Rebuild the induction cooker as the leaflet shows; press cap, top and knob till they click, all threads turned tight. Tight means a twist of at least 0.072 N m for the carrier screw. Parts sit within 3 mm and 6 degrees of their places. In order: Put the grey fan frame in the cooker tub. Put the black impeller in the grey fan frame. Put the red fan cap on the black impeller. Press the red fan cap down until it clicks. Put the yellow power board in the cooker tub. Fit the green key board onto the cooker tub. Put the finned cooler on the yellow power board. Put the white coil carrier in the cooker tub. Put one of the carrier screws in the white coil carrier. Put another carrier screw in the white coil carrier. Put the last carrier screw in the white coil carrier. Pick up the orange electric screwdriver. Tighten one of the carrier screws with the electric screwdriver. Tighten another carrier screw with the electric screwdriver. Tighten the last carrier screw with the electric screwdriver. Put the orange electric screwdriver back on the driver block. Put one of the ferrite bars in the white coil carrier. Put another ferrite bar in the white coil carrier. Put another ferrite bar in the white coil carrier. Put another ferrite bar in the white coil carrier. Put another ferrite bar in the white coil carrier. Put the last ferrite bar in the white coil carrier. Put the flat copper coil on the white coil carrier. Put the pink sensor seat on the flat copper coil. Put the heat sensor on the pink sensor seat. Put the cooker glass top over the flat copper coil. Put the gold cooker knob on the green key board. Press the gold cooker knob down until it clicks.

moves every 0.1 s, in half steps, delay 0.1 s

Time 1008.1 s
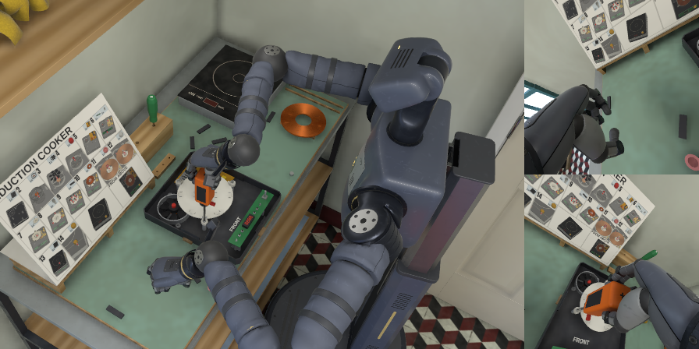C552 R489795474501600501419500559035t509521624i525569625m507573625r490543556l478542551e528748537 L472821415500600500598500481014t518474607i517433608m506456574r490460566l479461559e535762340

hold
R500510500500504498500
hold
R500510500
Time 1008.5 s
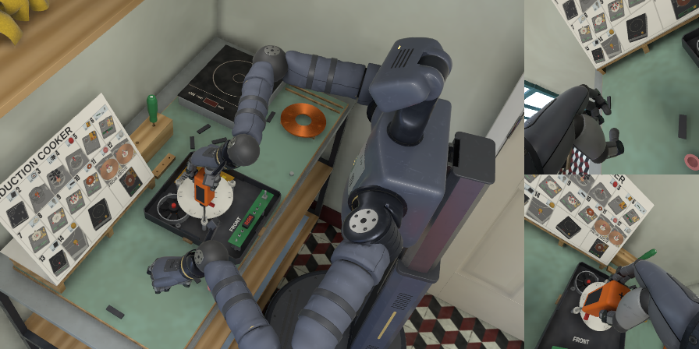C552 R489795474501600501419500559035t514520624i523570625m507572625r490543556l478542551e528748537 L472821415500600500598500481014t518474607i517433608m506456574r490460566l479461559e535762340

hold
R500498502500500500500t517541483
hold
Rt521541483m498477491
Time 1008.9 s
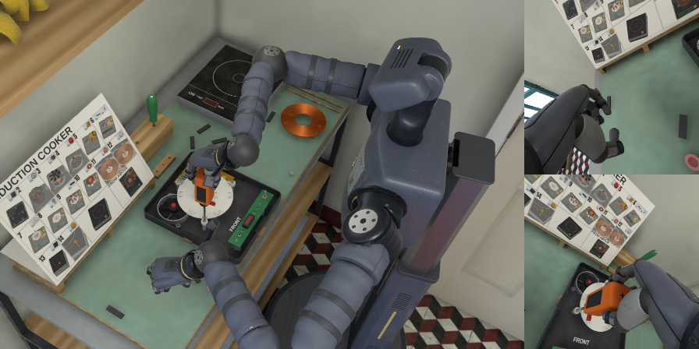C552 R488795473501600501419500558035t508521624i524569625m508573626r490543556l478542551e528748537 L472821415500600500598500481014t518474607i517433608m506456574r490460566l479461559e535762340

hold
R500500498t510541483m499481492
hold
Rt503541484i498478493m499483493
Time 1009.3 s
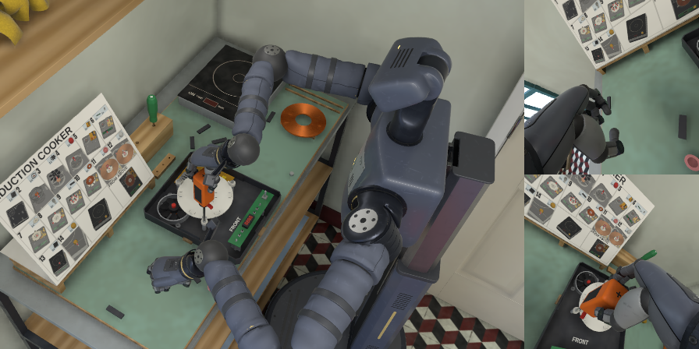C552 R489795474501600501419500558035t523520624i523571626m507569625r490543556l478542551e528748537 L472821415500600500598500481014t518474607i517433608m506456574r490460566l479461559e535762340

hold
R500502500t501541484
R500506500500504500500
hold
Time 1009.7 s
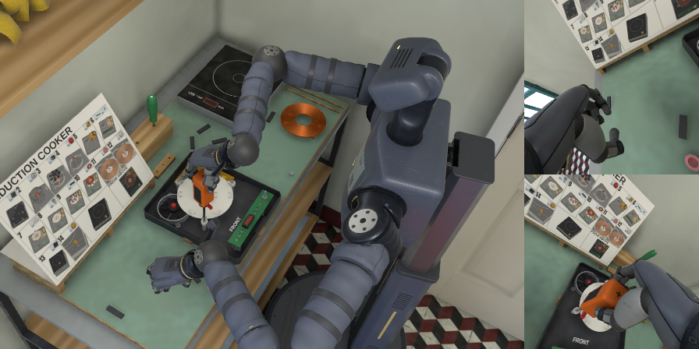C552 R488795474501600501419500559035t522520624i523571626m506569625r490543556l478542551e528748537 L472821415500600500598500481014t518474607i517433608m506456574r490460566l479461559e535762340

R502508500t501541484
R502508500500504500500
Rt500540484
R500508502500504498500
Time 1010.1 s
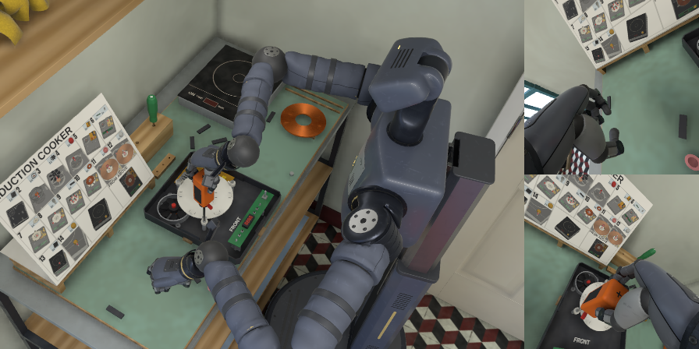C552 R488795473500600501421499561035t521520624i522571626m506570625r490543556l478542551e528748536 L472821415500600500598500481014t518474607i517433608m506456574r490460566l479461559e535762340

hold
R500510502
R502508502500504500500
Ri498480494
